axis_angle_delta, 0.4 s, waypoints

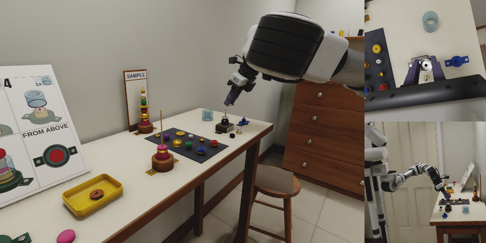R 666 -143 113, 45 -14 -88, -27 -96 1, 26. Camera 479 622 291, 44 -84 -32, -89 -46 0

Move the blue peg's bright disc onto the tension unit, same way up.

position: 1.0 2.3 -0.2; rotation: 0.22 -0.11 0.97 2.1; gripper: 2.2
